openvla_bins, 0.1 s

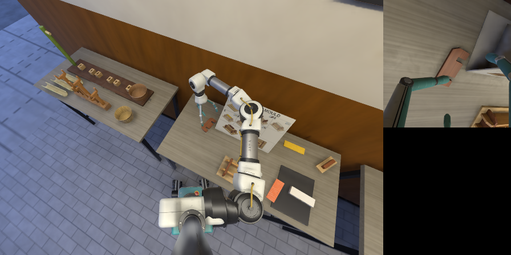R 98 -91 1056, 23 60 77, 70 45 -56, 111, tips 0 -2 198, 80 46 200, -79 46 200. Base. Camera 1019, 0 -43 -90

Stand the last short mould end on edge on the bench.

128 132 136 128 128 128 161 128 128 128 128 128 128 128 128 128 128 128 128
